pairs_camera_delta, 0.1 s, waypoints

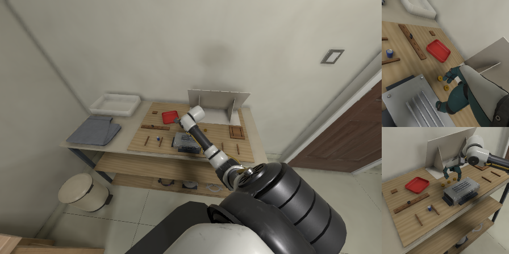R -21 5 843, 0 69 72, -33 -68 65, 57, tips 15 11 124, 24 83 125, 6 83 125, -10 40 66, -22 39 59. Base. Head -39 45. Camera 719, 0 -70 -72

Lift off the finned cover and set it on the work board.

position x=+10 y=+33 z=-28 rotation rx=-0.1 ry=+12.9 rz=+13.3 grip=+1 thumb thumb_x=+0 thumb_y=+0 thumb_z=+0 index index_x=+0 index_y=+0 index_z=+0 middle middle_x=+0 middle_y=+1 middle_z=+0 ring ring_x=+0 ring_y=+1 ring_z=-1 little little_x=+0 little_y=+0 little_z=+0 | base forward=+0 left=+0 turn_left=+0.0 | head pan=+0.3 tilt=-0.1
